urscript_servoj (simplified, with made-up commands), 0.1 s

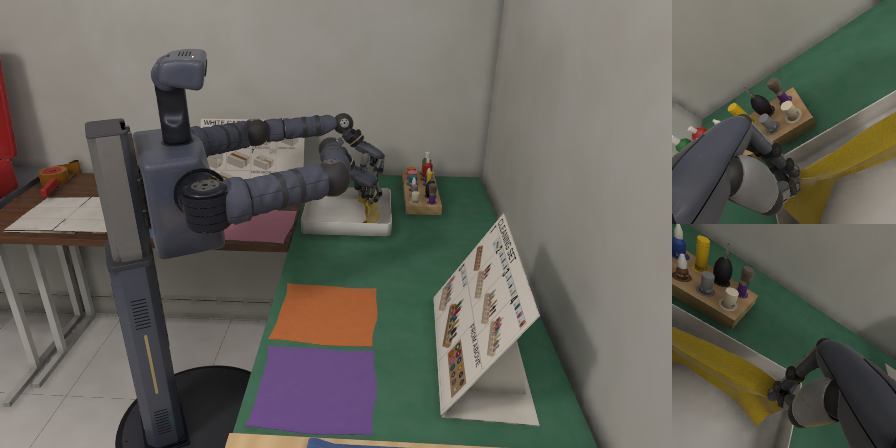R joints 90 -4 -96 68 -128 86 -74, 634 91 112, 11 10 -99, 88 -47 5, 0, tips 14 49 120, 24 43 123, 6 62 123, -10 43 56, -22 42 51. L joints 82 34 -76 48 98 -56 -18, 739 248 113, -3 -15 -99, -88 47 -5, 0, tips 16 -31 124, 23 -42 123, 6 -42 122, -10 -43 56, -22 -42 51. Torso joints 605. Base. Camera -106 -1372 842, 35 82 -45, 92 -40 -1
right: servoj([1.5761, -0.0757, -1.6753, 1.1816, -2.2396, 1.4971, -1.2930])
right: rq_move(255)
right: set_thumb([0.014, 0.049, 0.120])
right: set_index([0.024, 0.043, 0.123])
right: set_middle([0.006, 0.062, 0.123])
right: set_ring([-0.010, 0.043, 0.056])
right: set_little([-0.022, 0.042, 0.051])
left: servoj([1.4299, 0.5891, -1.3333, 0.8435, 1.7100, -0.9771, -0.3058])
left: rq_move(255)
left: set_thumb([0.016, -0.031, 0.124])
left: set_index([0.023, -0.042, 0.123])
left: set_middle([0.006, -0.042, 0.122])
left: set_ring([-0.010, -0.043, 0.056])
left: set_little([-0.022, -0.042, 0.051])
set_torso([0.605])
set_base([0.000, 0.000, 0.0000])

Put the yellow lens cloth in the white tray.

right: servoj([1.5476, -0.0845, -1.6455, 1.2365, -2.2964, 1.5597, -1.2573])
right: set_thumb([0.018, 0.064, 0.112])
right: set_index([0.019, 0.035, 0.119])
right: set_middle([0.006, 0.056, 0.121])
right: set_ring([-0.011, 0.042, 0.056])
right: set_little([-0.021, 0.041, 0.051])
left: servoj([1.4068, 0.6765, -1.3287, 0.9764, 1.6971, -0.9486, -0.2607])
left: set_thumb([0.019, -0.057, 0.114])
left: set_index([0.019, -0.034, 0.119])
left: set_middle([0.004, -0.034, 0.117])
left: set_ring([-0.010, -0.042, 0.056])
left: set_little([-0.021, -0.042, 0.051])
set_torso([0.600])
set_base([0.000, 0.000, -0.0003])
